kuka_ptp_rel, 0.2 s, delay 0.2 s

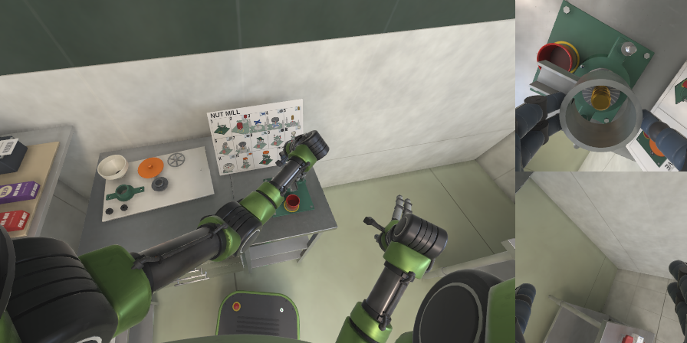R joints 29 -21 141 0 -108 0, 388 -392 246, 69 -38 -62, 55 -30 78, 126, tips 0 -75 146, 12 74 147, -12 74 147. L joints -37 36 60 -38 -85 -105, 613 -95 157, 0 0 -100, 79 61 0, 66, tips 0 43 145, 12 -41 147, -12 -40 147. Torso joints 825. Base. Camera 103 3 918, 54 4 -84, 7 -100 0

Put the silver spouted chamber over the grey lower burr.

L: PTP_REL {A1 0.03, A2 0.18, A3 -2.20, A4 -0.18, A5 1.60, A6 1.26}
L: GRIP(51.5)
